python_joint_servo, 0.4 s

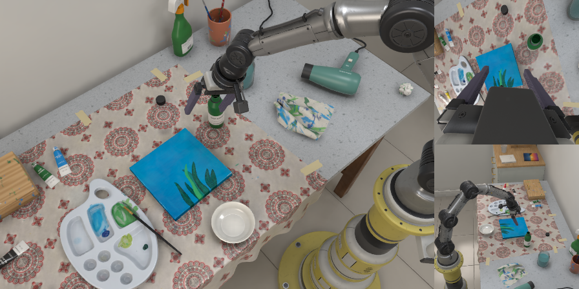R joints 18 16 22 89 3 31 47, 501 -154 201, 36 -9 -93, -87 -40 -30, 80. Camera 402 408 937, 7 -53 -85, -99 -11 -1
arm.servo_j([0.310, 0.285, 0.378, 1.556, 0.053, 0.548, 0.822])
arm.gripper.move(0.080)

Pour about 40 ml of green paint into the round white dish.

arm.servo_j([0.382, 0.191, 0.544, 1.733, -0.018, 0.103, 0.503])
